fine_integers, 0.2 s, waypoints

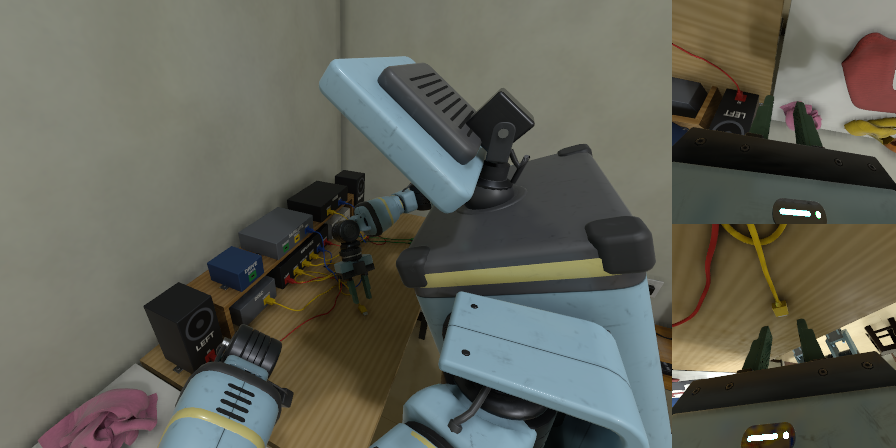R 380 -177 53, -41 28 -86, -57 -82 0, 35. L 470 284 140, 50 0 -87, 0 100 0, 28. Base. Camera 111 492 706, 41 -77 -48, -89 -46 -1
38035,-17702,5272,-27631,8596,7454,3481,46998,28369,14001,38,26167,-28,2781,0,0,0

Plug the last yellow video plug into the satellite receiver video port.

38131,-18007,4472,-27575,8711,7439,3481,47023,28375,14018,38,26169,-28,2781,-3,-1,-1
